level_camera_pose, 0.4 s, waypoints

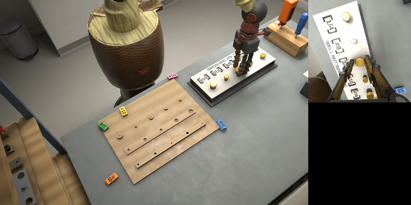R 291 818 741, 0 100 0, 33 0 -94, 40. Base. Camera 891, -8 81 58, 100 9 0
R573704435500600500533500406040 B500500500

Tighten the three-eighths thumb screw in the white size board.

R573704435500600500595500470040
